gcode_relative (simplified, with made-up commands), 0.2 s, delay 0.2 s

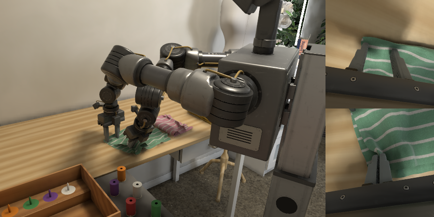R 490 83 810, 48 -14 -87, -29 -96 0, 2. L 616 56 795, 0 0 -100, -25 -97 0, 44. Base. Camera -92 891 1392, 44 -81 -39, -87 -49 4

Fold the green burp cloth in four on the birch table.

T1 G91 G1 X0.0 Y0.0 Z0.0 A0.0 B0.0 C0.0 S0.0
T2 G91 G1 X-1.0 Y-1.3 Z-0.8 A0.0 B0.0 C0.0 S38.1
